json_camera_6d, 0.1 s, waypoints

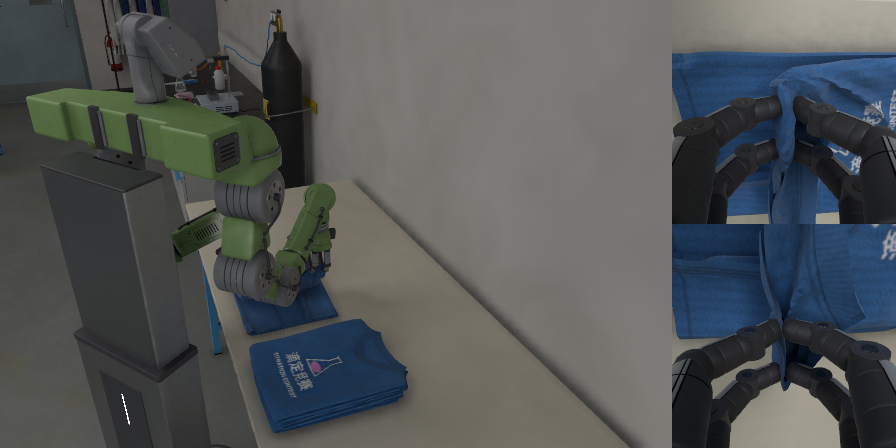R -59 131 1648, -5 81 58, -34 -56 75, 0, tips 18 -7 144, 18 6 144, -18 8 144, -18 -8 144. L -250 165 1586, -5 81 59, -34 -57 75, 1, tips 18 10 144, 18 -7 143, -18 -8 143, -18 9 143. Base. Camera 982, 0 -89 -46
{"right": {"position": [-0.059, 0.131, 1.648], "rotation": [-0.938, 0.160, -0.308, -0.343, -0.562, 0.753], "gripper": 0.000, "thumb": [0.018, -0.007, 0.144], "index": [0.018, 0.006, 0.144], "middle": [-0.018, 0.008, 0.144], "ring": [-0.018, -0.008, 0.144]}, "left": {"position": [-0.250, 0.165, 1.586], "rotation": [-0.940, 0.159, -0.300, -0.336, -0.566, 0.753], "gripper": 0.001, "thumb": [0.018, 0.010, 0.144], "index": [0.018, -0.007, 0.143], "middle": [-0.018, -0.008, 0.143], "ring": [-0.018, 0.009, 0.143]}, "base": [0.000, 0.000, 0.000]}

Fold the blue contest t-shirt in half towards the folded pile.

{"right": {"position": [-0.051, 0.155, 1.643], "rotation": [-0.938, 0.165, -0.304, -0.343, -0.544, 0.765], "gripper": 0.000, "thumb": [0.018, 0.017, 0.129], "index": [0.018, -0.028, 0.120], "middle": [-0.018, -0.028, 0.119], "ring": [-0.018, 0.028, 0.120]}, "left": {"position": [-0.241, 0.188, 1.582], "rotation": [-0.941, 0.157, -0.300, -0.336, -0.539, 0.772], "gripper": 0.000, "thumb": [0.018, -0.015, 0.129], "index": [0.018, 0.025, 0.122], "middle": [-0.018, 0.025, 0.121], "ring": [-0.018, -0.025, 0.121]}, "base": [0.000, 0.000, 0.000]}
